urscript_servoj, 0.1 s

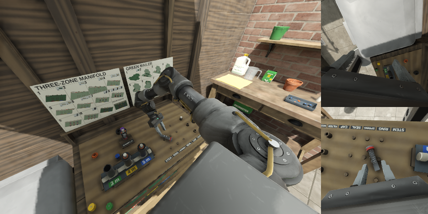R joints 93 24 -139 72 -75 34 -64, 467 -376 79, -52 -13 -84, -24 97 0, 39. L joints 141 46 -132 121 -72 27 -151, 440 355 345, 0 0 -100, 80 -60 0, 110. Torso joints 817. Base. Camera 115 -55 693, 58 -51 -64, -66 -75 0
servoj([1.6298, 0.4182, -2.4199, 1.2592, -1.3036, 0.5972, -1.1113]) # right
rq_move(164) # right
servoj([2.4527, 0.8093, -2.2976, 2.1068, -1.2521, 0.4710, -2.6294]) # left
rq_move(0) # left
set_torso([0.817])
set_base([0.000, 0.000, 0.0000])

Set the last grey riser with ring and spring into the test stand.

servoj([1.6264, 0.3685, -2.4617, 1.2528, -1.3119, 0.5845, -1.1984]) # right
servoj([2.4530, 0.8089, -2.2968, 2.1078, -1.2518, 0.4718, -2.6277]) # left
